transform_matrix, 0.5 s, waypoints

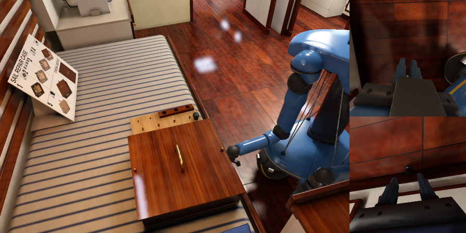R 400 -466 118, 30 -27 -92, 66 75 0, 47. L 396 -24 264, 20 -28 -94, -82 -57 0, 14. Base. Camera 1196 -132 1484, -56 -45 -70, -57 82 -7
right matrix: -0.686 0.663 0.300 0.400 0.607 0.749 -0.265 -0.466 -0.401 0.000 -0.916 0.118; gripper: 0.047
left matrix: 0.537 -0.820 0.197 0.396 -0.772 -0.572 -0.278 -0.024 0.341 -0.002 -0.940 0.264; gripper: 0.014
base: 0.000 0.000 0.000

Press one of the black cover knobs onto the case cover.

right matrix: -0.614 0.664 0.427 0.435 0.545 0.748 -0.380 -0.496 -0.571 -0.001 -0.821 0.071; gripper: 0.038
left matrix: 0.537 -0.820 0.196 0.396 -0.772 -0.572 -0.278 -0.024 0.341 -0.002 -0.940 0.264
